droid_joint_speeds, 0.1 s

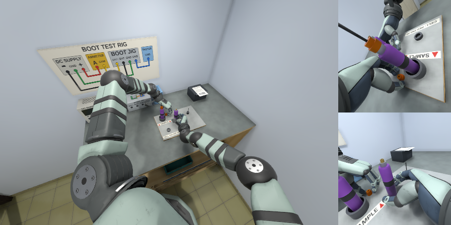R joints 83 -21 59 61 7 36 9, 513 317 40, 10 86 -50, 99 -12 0, 40, tips 13 13 104, 20 65 105, 5 66 105, -8 34 55. L joints 119 46 0 70 -24 -50 -90, 514 400 28, 0 -1 -100, -39 92 -1, 25, tips 13 -20 104, 20 -58 105, 5 -58 105, -9 -34 56. Torso joints 679. Base. Head 39 47. Camera 117 54 611, 52 42 -74, 63 -78 0

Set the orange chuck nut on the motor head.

[0.00, 0.00, 0.00, 0.00, 0.00, 0.00, 0.00, 0.50, 0.000, 0.000, 0.000, 0.000, 0.000, 0.000, 0.000, 0.000, 0.000, 0.000, 0.000, 0.000, -0.05, 0.00, 0.02, -0.02, -0.01, 0.01, 0.00, 0.79, 0.000, 0.000, 0.000, 0.000, 0.018, 0.000, 0.000, 0.017, 0.001, 0.000, 0.000, 0.000, 0.000, 0.000, 0.000, 0.00, 0.00, 0.00]
